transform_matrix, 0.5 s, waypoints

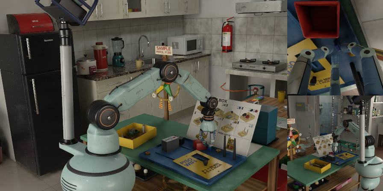R 590 -163 52, 0 0 -100, 46 -89 0, 17, tips 0 -14 147, 20 11 146, -12 7 147. Base. Camera -834 -1096 804, 68 69 -26, 70 -71 -5
matrix: 0.889 0.459 0.000 0.590 0.459 -0.889 0.001 -0.163 0.000 -0.001 -1.000 0.052; gripper: 0.017; thumb: 0.000 -0.014 0.147; index: 0.020 0.011 0.146; middle: -0.012 0.007 0.147
base: 0.000 0.000 0.000

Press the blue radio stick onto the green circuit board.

matrix: 0.890 0.456 0.001 0.590 0.456 -0.890 0.001 -0.163 0.001 -0.001 -1.000 0.035; gripper: 0.018
base: 0.000 -0.001 0.000
